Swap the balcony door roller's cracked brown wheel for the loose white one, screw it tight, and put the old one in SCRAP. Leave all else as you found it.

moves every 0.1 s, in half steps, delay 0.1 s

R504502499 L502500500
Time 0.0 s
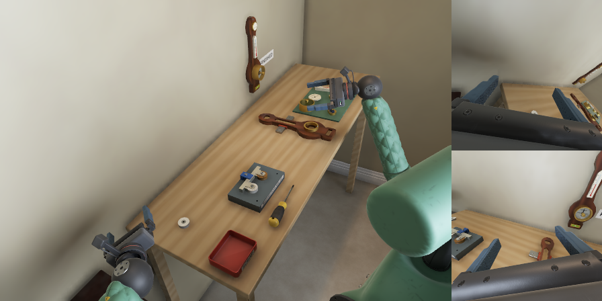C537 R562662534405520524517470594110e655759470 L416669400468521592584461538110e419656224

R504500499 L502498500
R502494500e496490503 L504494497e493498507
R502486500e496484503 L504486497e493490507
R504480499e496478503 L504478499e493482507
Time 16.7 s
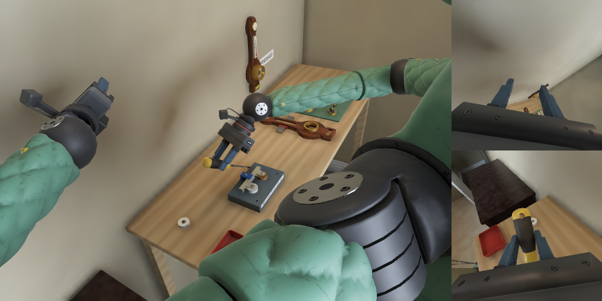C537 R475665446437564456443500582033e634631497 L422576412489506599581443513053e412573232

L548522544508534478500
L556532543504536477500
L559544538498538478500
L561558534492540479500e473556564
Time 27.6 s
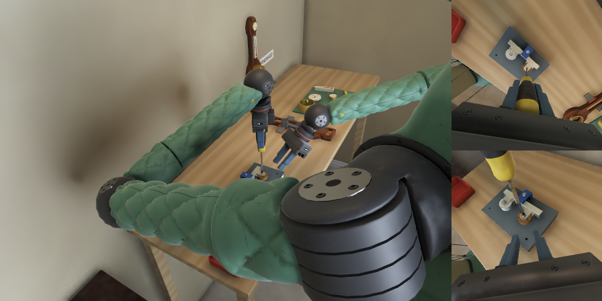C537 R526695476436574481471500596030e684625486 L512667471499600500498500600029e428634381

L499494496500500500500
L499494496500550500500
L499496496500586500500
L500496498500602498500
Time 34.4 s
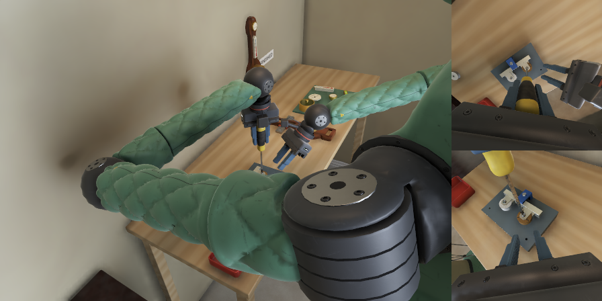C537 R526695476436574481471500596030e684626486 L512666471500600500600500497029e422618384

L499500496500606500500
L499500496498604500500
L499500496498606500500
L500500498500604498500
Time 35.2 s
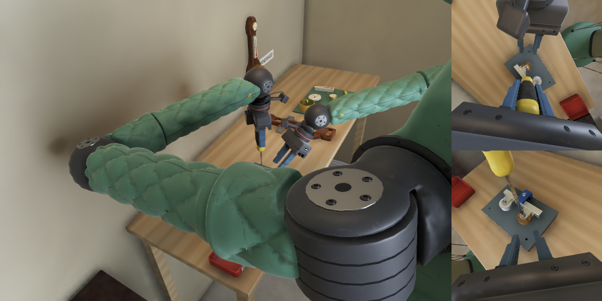C537 R526695476436574481471500596030e684626486 L512666471500600500495500400029e420606386

L499500496500606500500
L499500496500606500500
L500500498500604500500
L500500498500606500500
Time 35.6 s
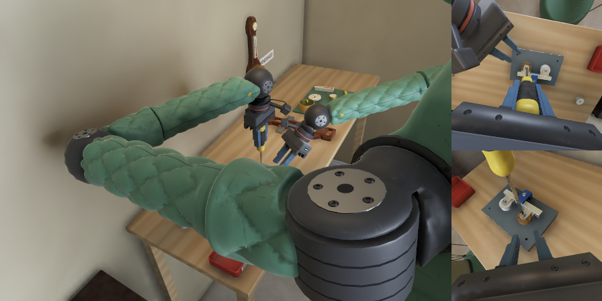C537 R526695476436574481471500596030e684626486 L512666471500600500432500427029e419602386

L500500498500596500500
L499504496500562500500
L499510496500514500500
L499508496500458500500e507506507
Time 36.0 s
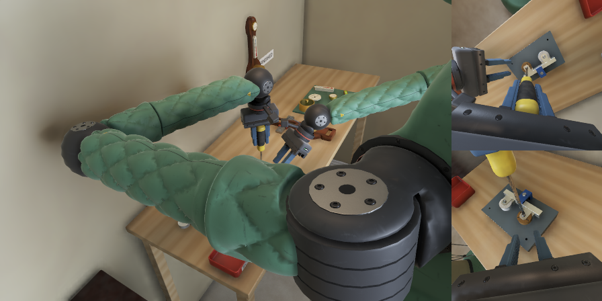C537 R526695476436574481471500596030e684626486 L512666471500600500401500485029e419599387

L499504496500414500500
L499504496500396500500
L499504496500392500500
L500504498500390500500
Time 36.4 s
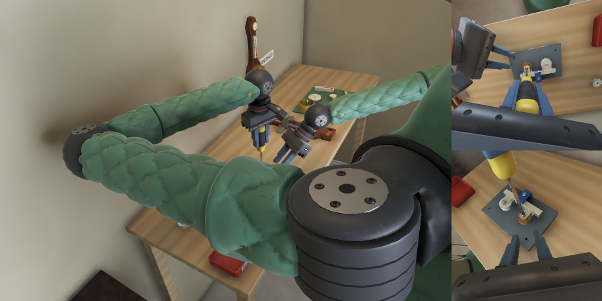C537 R526695476436574481471500596030e684626486 L512666471500600500421500439029e419601386

L500504498500392500500
L499504496500392500500
L499504496500392500500
L499504496500390500500
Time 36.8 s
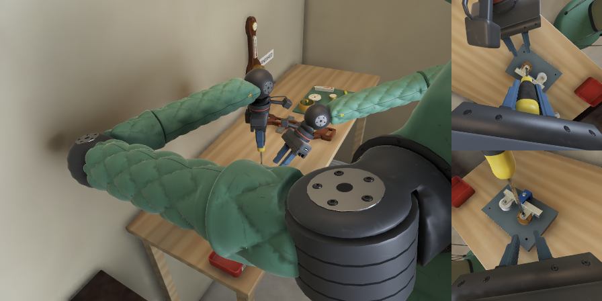C537 R526695476436574481471500596030e684626486 L513666471500600500490500401029e420606386

L499504496500392500500
L499504496500392500500
L499504496500390500500
L499504496500392500500
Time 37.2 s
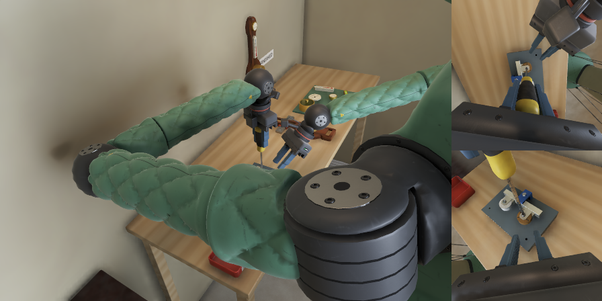C537 R526695476436574481471500596030e684626486 L513666471500600500566501425029e421612384

L499504496500392500500
L497504496500390500500
L497504496500388498500
L497504496500392500500
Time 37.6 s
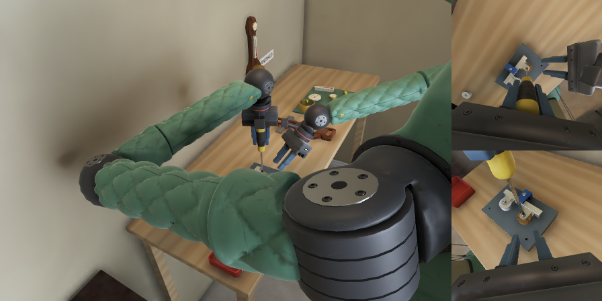C537 R526695476436574481471500596030e684626486 L512666471499600500600501496029e423619383

L499504496500394500500
L499504496500390500500
L497504496500390500500
L497504496500390500500
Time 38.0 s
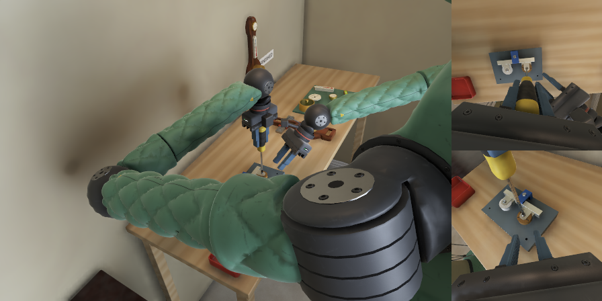C537 R526695476436574481471500596030e684626486 L512666471499600500572500569029e425627382

L497504496500390500500
L499504496500390500500
L499504496500402500500
L499498496502444500500
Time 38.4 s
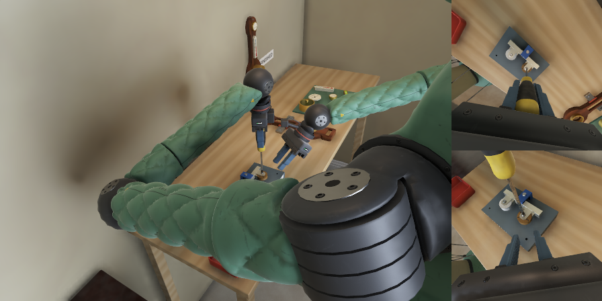C537 R526695476436574481471500596030e684626486 L512666471499600500499500600029e428636380

L499494496500496500500
L499492496500550500500
L500496498500588500500
L500498498500602500500
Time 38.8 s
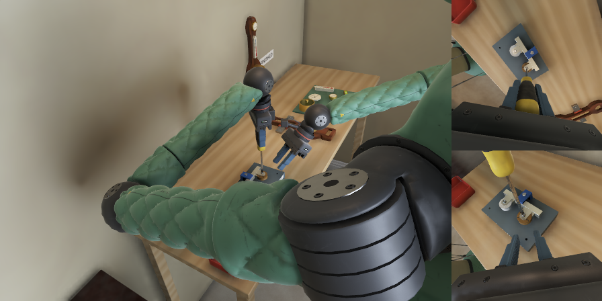C537 R526695476436574481471500596030e684626486 L512665471499600500492500600029e429636381

L500500498500606498500
L500500498500606498500
L499500496500604500500
L499498496500604500500
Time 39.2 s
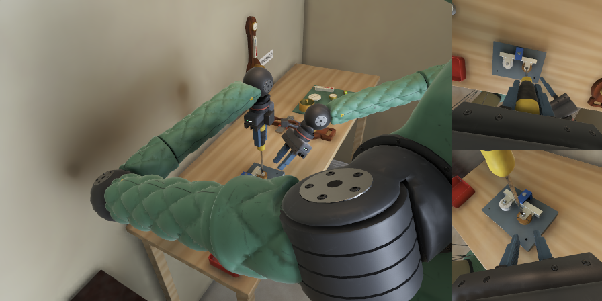C537 R526695476436574481471500596030e684626486 L512665471500600500565500576029e425627382

L499500496500606500500
L500500498500606500500
L502500498500602500500
L501500496500606500500
